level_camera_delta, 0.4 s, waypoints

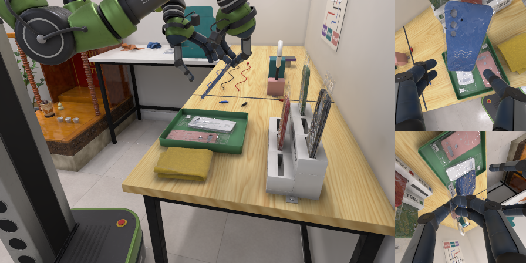R 78 148 665, -4 85 53, -81 -33 48, 0, tips 0 -13 148, 12 -3 136, -12 -3 136. L 5 185 751, 52 85 -7, -62 32 -72, 87, tips 0 53 145, 12 -52 147, -12 -52 147. Base. Camera 1203, -2 47 88, 100 4 0

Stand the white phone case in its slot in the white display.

R569500513455485468500t500522490i500486489m500486489 L527573526495470545501t500500500i500500500m500500500 B500500500
